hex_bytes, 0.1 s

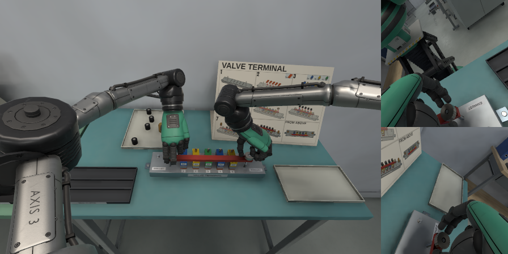R 204 443 359, -1 100 -2, 99 0 -17, 31, tips 14 23 124, 24 70 125, 7 70 125, -9 40 65, -21 39 58. L -45 444 354, 0 100 -1, -13 1 99, 31, tips 17 -24 124, 24 -70 126, 6 -70 125, -10 -40 64, -22 -40 56. Base. Camera 535, 3 68 73, 100 -4 0

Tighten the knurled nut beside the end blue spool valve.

7F58037FD7FA7F759AC398008008008008008008008008008008008008008008008008008008027FC59DE4780080080080380E800800800800800800800800800800800800800
